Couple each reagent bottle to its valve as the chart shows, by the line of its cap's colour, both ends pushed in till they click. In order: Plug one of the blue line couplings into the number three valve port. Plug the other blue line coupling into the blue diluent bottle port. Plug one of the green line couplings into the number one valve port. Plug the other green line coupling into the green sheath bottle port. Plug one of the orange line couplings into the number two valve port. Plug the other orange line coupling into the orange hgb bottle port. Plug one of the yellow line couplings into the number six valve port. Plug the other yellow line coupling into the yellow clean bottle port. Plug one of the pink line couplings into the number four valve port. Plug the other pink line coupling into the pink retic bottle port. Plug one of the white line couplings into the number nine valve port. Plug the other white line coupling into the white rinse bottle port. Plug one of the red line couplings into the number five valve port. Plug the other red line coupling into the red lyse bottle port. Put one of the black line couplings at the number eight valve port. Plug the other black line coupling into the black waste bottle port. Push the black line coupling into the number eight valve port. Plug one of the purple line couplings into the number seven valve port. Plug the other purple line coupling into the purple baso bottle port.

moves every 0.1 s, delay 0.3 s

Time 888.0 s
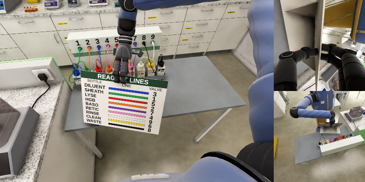C550 R484614357489580441488440421000t500487659i515507661m485507660e598519376

R515498525501495499500e482472495
R514498526501495499500e482475496
R514499525501496499500e482484498
R514499524501496499500e483488499
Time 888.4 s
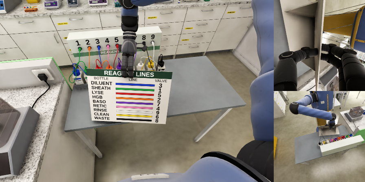C550 R491614367495580440496440420000t500487659i515507661m485507660e593507374

R513500521501496499500e484491500
R510502518502497499500e487494501
R507504513503497499500e491497501
R505504508504498500500e496499500
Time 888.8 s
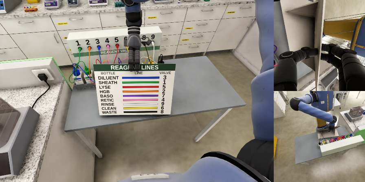C550 R499614380500581441502441419000t500487659i515507661m485507660e586498373

R503506504505499500500
R501506501505499500500
R499505499505499500500
R499503499504500500500
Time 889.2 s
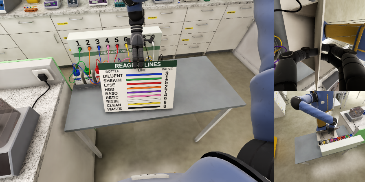C550 R503616386502583444505444417000t500487659i515507661m485507660e585497372

R499501499503501500500
R499500498502500500500
R499500498
hold
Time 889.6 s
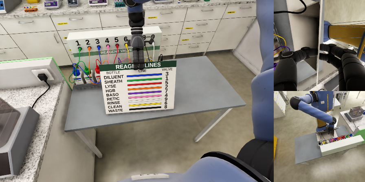C550 R503619387502586450505450414000t500487658i515507660m485507660e586497372

hold
Rt500506497i500495498m500495497
Rt500499500i500499500m500499500
Rt500498500i500501500m500501500
Rt500497500i500503500m500503500
Rt500497500i500504500m500504500
Rt500492500i500511500m500510500
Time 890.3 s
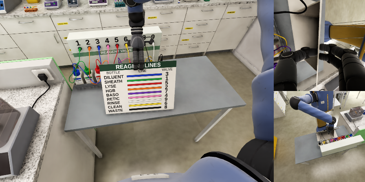C550 R503619387502587451505451413000t500486658i515507660m485508660e587497372

Rt500486501i500517499m500516500
Rt500491500
Ri500509500
hold
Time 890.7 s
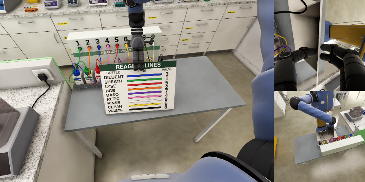C550 R503619387502587451505451413011t500480658i515514660m485514660e587497372

hold
hold
hold
hold
hold
